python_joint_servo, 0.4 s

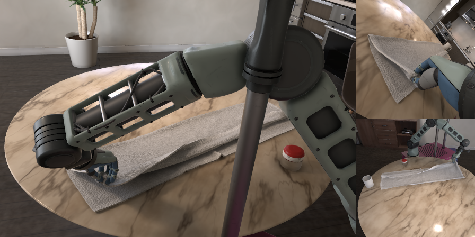R joints -101 36 18 88 -47 82 129, 112 571 813, 5 -1 -100, 99 9 5, 0, tips 10 42 100, 18 49 106, 3 52 107, -10 43 102, -23 44 92. Camera -310 122 1337, 75 43 -50, 52 -85 5
arm.servo_j([-1.758, 0.622, 0.320, 1.529, -0.829, 1.425, 2.254])
arm.gripper.move(0.000)
arm.move_thumb(0.010, 0.042, 0.100)
arm.move_index(0.018, 0.049, 0.106)
arm.move_middle(0.003, 0.052, 0.107)
arm.move_ring(-0.010, 0.043, 0.102)
arm.move_little(-0.023, 0.044, 0.092)

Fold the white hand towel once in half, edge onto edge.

arm.servo_j([-1.757, 0.621, 0.322, 1.508, -0.824, 1.442, 2.240])
arm.move_thumb(0.017, 0.063, 0.087)
arm.move_index(0.017, 0.029, 0.097)
arm.move_middle(0.004, 0.039, 0.100)
